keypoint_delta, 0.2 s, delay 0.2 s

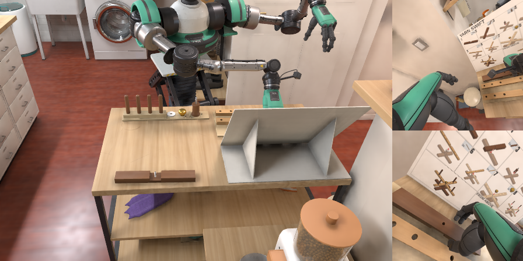R 324 719 1000, 0 100 1, 6 1 -100, 45, tips 15 17 124, 24 77 125, 7 76 125, -10 40 66, -22 39 60. L 484 458 1187, 0 100 0, -42 0 91, 96, tips 15 12 123, 23 -106 124, 6 -106 125, -10 -40 66, -22 -39 60. Base. Camera 757, 2 61 80, 100 -3 0

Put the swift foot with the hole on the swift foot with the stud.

R500508495500500505500500496t500500500i500500500m500500500r500500500l500500500 L499500500501500500501500500t500500500i499500500m499500500r500500500l500500500 B500500500
